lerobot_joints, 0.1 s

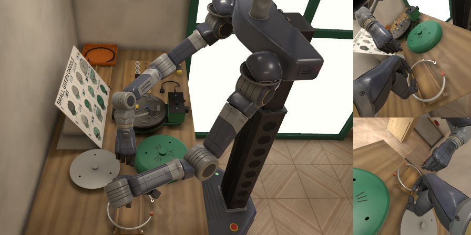R joints -11 54 -53 54 65 -64 -43, 482 175 120, 0 0 -100, 2 100 0, 7, tips 18 31 107, 18 63 108, 6 43 74, -10 40 66, -21 39 60. L joints 32 48 -9 49 40 -116 -114, 497 340 120, 0 0 -100, 16 99 0, 7, tips 17 -31 107, 18 -63 108, 6 -43 74, -10 -40 66, -22 -39 60. Torso joints 665. Base. Camera 515 942 1092, -18 -70 -69, -98 17 8
{"right_j1.pos": -10.7, "right_j2.pos": 54.1, "right_j3.pos": -53.3, "right_j4.pos": 53.9, "right_j5.pos": 64.9, "right_j6.pos": -64.1, "right_j7.pos": -42.9, "right_grip.pos": 7, "right_thumb_x.pos": 17.5, "right_thumb_y.pos": 31.3, "right_thumb_z.pos": 106.6, "right_index_x.pos": 17.8, "right_index_y.pos": 63.1, "right_index_z.pos": 108.0, "right_middle_x.pos": 6.5, "right_middle_y.pos": 43.4, "right_middle_z.pos": 74.3, "right_ring_x.pos": -9.9, "right_ring_y.pos": 40.4, "right_ring_z.pos": 65.9, "right_little_x.pos": -21.3, "right_little_y.pos": 39.3, "right_little_z.pos": 59.7, "left_j1.pos": 31.7, "left_j2.pos": 48.4, "left_j3.pos": -8.9, "left_j4.pos": 49.4, "left_j5.pos": 40.1, "left_j6.pos": -115.5, "left_j7.pos": -114.1, "left_grip.pos": 7, "left_thumb_x.pos": 17.4, "left_thumb_y.pos": -31.4, "left_thumb_z.pos": 106.7, "left_index_x.pos": 18.2, "left_index_y.pos": -62.6, "left_index_z.pos": 107.7, "left_middle_x.pos": 6.4, "left_middle_y.pos": -43.2, "left_middle_z.pos": 74.2, "left_ring_x.pos": -9.9, "left_ring_y.pos": -40.4, "left_ring_z.pos": 66.2, "left_little_x.pos": -21.6, "left_little_y.pos": -39.1, "left_little_z.pos": 59.8, "t1.pos": 665.4, "forward.pos": 0.0, "left.pos": 0.0, "turn_left.pos": 0.0}

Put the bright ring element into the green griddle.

{"right_j1.pos": -10.2, "right_j2.pos": 53.8, "right_j3.pos": -53.4, "right_j4.pos": 54.5, "right_j5.pos": 64.8, "right_j6.pos": -64.2, "right_j7.pos": -42.9, "right_grip.pos": 7, "right_thumb_x.pos": 17.9, "right_thumb_y.pos": 30.8, "right_thumb_z.pos": 106.5, "right_index_x.pos": 17.6, "right_index_y.pos": 63.5, "right_index_z.pos": 108.0, "right_middle_x.pos": 6.5, "right_middle_y.pos": 43.4, "right_middle_z.pos": 74.4, "right_ring_x.pos": -10.0, "right_ring_y.pos": 40.5, "right_ring_z.pos": 65.7, "right_little_x.pos": -20.7, "right_little_y.pos": 39.4, "right_little_z.pos": 59.1, "left_j1.pos": 31.6, "left_j2.pos": 48.1, "left_j3.pos": -8.9, "left_j4.pos": 50.2, "left_j5.pos": 40.1, "left_j6.pos": -115.8, "left_j7.pos": -113.6, "left_grip.pos": 7, "left_thumb_x.pos": 17.4, "left_thumb_y.pos": -31.3, "left_thumb_z.pos": 106.7, "left_index_x.pos": 18.1, "left_index_y.pos": -62.8, "left_index_z.pos": 107.8, "left_middle_x.pos": 6.0, "left_middle_y.pos": -43.3, "left_middle_z.pos": 73.6, "left_ring_x.pos": -9.9, "left_ring_y.pos": -40.4, "left_ring_z.pos": 65.6, "left_little_x.pos": -20.7, "left_little_y.pos": -39.0, "left_little_z.pos": 59.1, "t1.pos": 665.4, "forward.pos": 9.2, "left.pos": 41.0, "turn_left.pos": 0.0}
